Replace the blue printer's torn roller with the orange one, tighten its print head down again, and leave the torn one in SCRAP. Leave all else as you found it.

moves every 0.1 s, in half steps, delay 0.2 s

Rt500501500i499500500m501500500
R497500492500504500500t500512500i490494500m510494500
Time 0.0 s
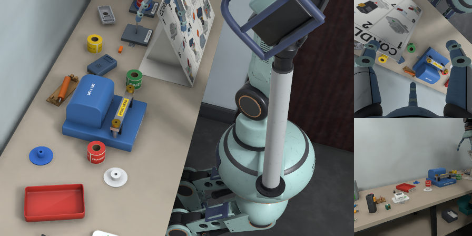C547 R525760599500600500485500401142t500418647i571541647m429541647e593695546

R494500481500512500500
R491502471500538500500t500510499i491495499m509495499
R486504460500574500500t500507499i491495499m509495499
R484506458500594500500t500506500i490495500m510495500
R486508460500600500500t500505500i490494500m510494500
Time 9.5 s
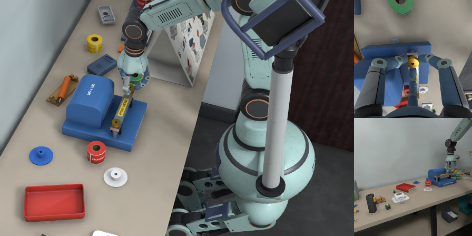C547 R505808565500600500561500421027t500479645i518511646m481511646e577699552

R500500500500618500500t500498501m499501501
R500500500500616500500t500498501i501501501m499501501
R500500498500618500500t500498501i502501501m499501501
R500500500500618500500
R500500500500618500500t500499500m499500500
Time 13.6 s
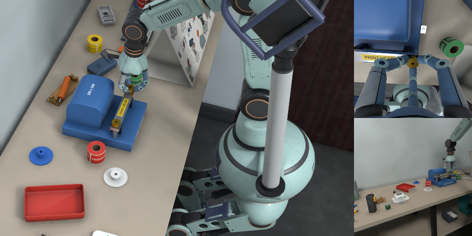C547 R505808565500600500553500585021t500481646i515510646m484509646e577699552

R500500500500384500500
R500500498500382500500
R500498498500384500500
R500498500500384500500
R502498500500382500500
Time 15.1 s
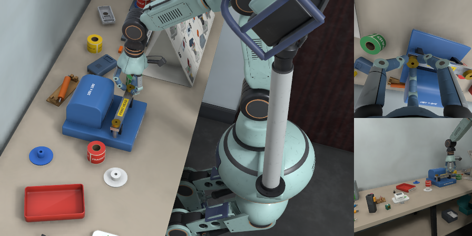C547 R505808564500600500465500406021t500481645i516509646m484509646e577699552

R500500502500382500500
R500500502500384500500
R500500502500382500500
R498500502500392500500
R498500502500436500500
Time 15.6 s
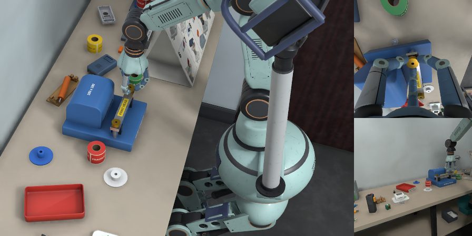C547 R505808565500600500568500427021t500481645i516509646m484509646e577699552

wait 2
Ri487490492m513490492
Rt500505498i493495497m507495497
Rt500499500i501500500m500500501
Rt500498500i502501500m498501500
Rt500496500i503501500m497502500
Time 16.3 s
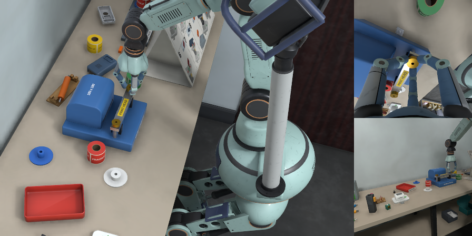C547 R505808565500600500595500470022t500481646i516510646m484509646e576699552

Rm498501499
R500500500t500499500
hold
Ri501501500m498500500
R500500500500514500500t500499500i502501500m498501500
R500500500500540500500t500498501
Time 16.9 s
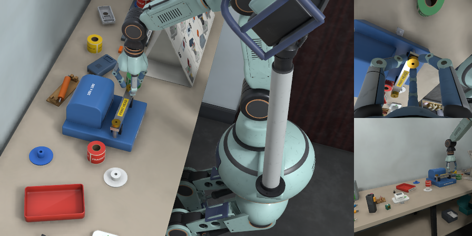C547 R505808565500600500595500470029t500478646i519511646m481511646e576699553

R500500500500570500500m499501501
R500500500502598500500
R500500500502614500500t500499500i501501500
R500500498500616500500
R500500500500616500500
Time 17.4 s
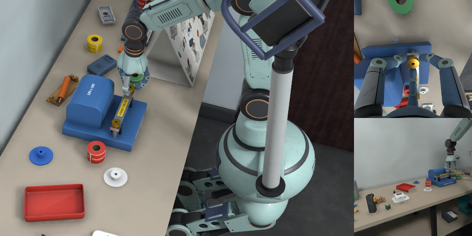C547 R505808565500600501560500420033t500476647i521512646m479512647e577699552

R500500500500616500500
R500500500500616500500
R500500500500618500500
R500500500502618500500
R500500500502618500500
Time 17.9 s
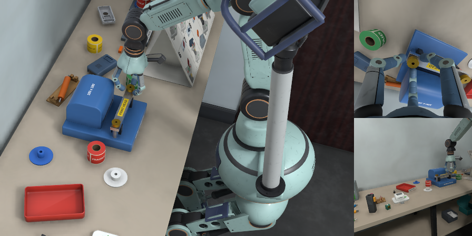C547 R505808565500600500455500410034t500475646i522513646m479512647e577699552

R500500500500616500500
R500500500500618500500
R500500500500616500500
R500500500500618500500
R500500500500618500500
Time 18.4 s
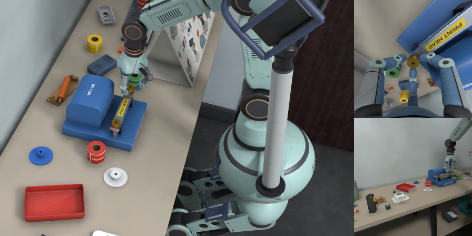C547 R505808565501600501400501501034t500475646i522513646m479512647e576699552

R500500500502616500500
R500500500502616500500
R500500500500618502500
R500500500500618502500
R500500500500618500500
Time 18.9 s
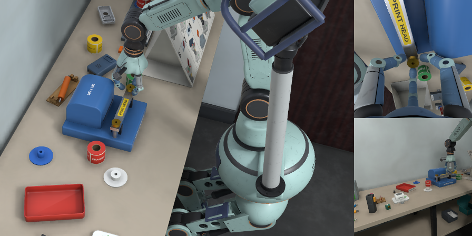C547 R505808565501600500456500590034t500475646i522513646m479512647e576699552

R500500500502618500500
R500500500502618500500
R500500500500618500500
R500500500500618500500
R500500500500616500500
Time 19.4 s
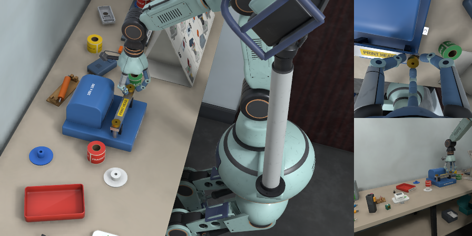C547 R505808565500600500562500579034t500475646i522513646m479512647e576699552

R500500500500618500500
R500500502500588500500
R500500502500538500500
hold
hold
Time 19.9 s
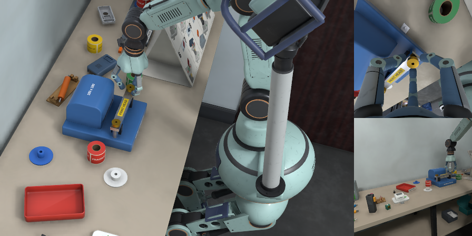C547 R505808565500600499600500496034t500475646i522513646m479512647e576699553

Rt500507500i495497500m507496499
Rt500511500i490494500m510494499
Rt500508500i493496500m507496500
Rt500502498i497498498m505497497
Rt500505496i493496495m510494494
Rt500508495i490494493m512492492
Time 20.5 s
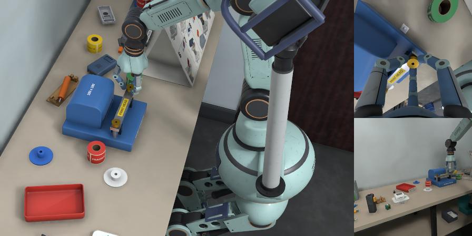C547 R505808565500600499600500496023t500481648i516510647m483510648e577699553

R500500500502496500500i491495495
R500500498502474500500m511493494
R500498498500446500500i492496496
R500498498500416500500
R500500498500394500500i490496495m511493494
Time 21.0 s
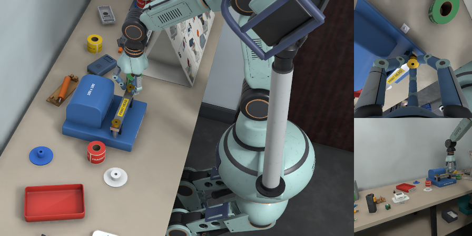C547 R505808565500600500600500504022t500481646i516509645m484509646e576699552

R500498498498386498500t500509496i488495494m513491493
R500498500498382498500t500511495i486494493m514490492
R500500500500382500500m515490491
R502498498500384500500
R502498498498382500500
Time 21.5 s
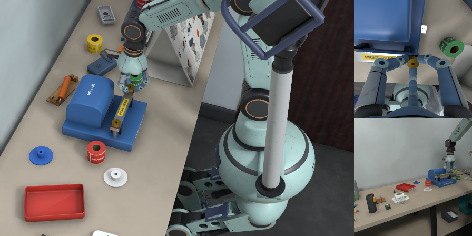C547 R505808565501600500553499585021t500481646i516509645m484509646e576699553

R502498500498382500500
R502498500500382500500
R500498500500382500500
R500498500500382498500
R500498500500384498500
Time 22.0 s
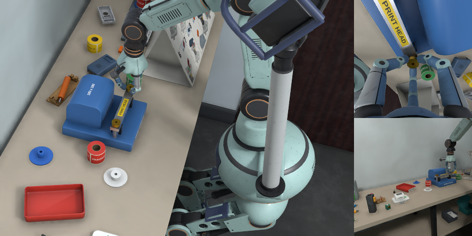C547 R505808564500600501448500585021t500482646i516509645m484510646e576699552

R500498500500382500500
R500498500498384500500
R500498500500382500500
R500498500500382500500
R500498500500384498500
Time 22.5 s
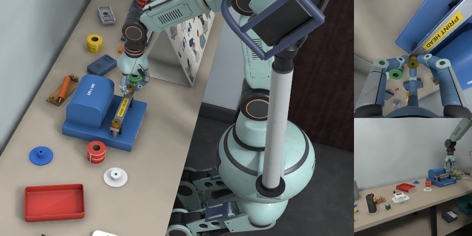C547 R505808564500600501400500491021t500481646i516509645m484509646e577699552

R500498500500384498500
R500498500500384500500
R500498500500384500500
R500498500500384500500i486495493m515489491
R498498500498384498500
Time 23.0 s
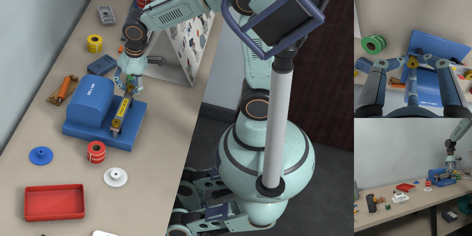C547 R505808565500600501465501406021t500481646i516509645m484509646e577699552

R498498500500382498500
R500498498500382500500
R500498498498384500500
R500498498498394500500
R500498498500438500500
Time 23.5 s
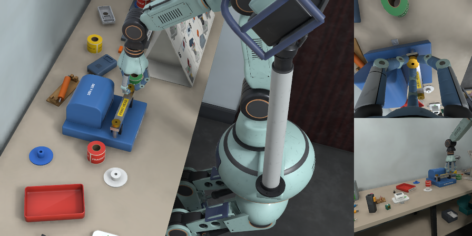C547 R505808565500600501569500427021t500481646i516509645m484509646e577699552

R500498498500480500500
hold
hold
Rt500508496i490496495m511493494
Rt500502499i497499499m503498499
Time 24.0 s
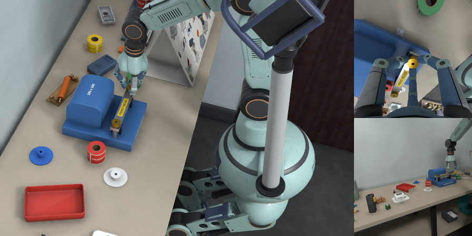C547 R505808565500600500595500470021t500481646i516509645m484509646e577699552

Rt500499500i501501500m499501500
Rt500497500i503502500m497501500
Rt500497500m497501500
hold
hold
Ri501501500m499501500
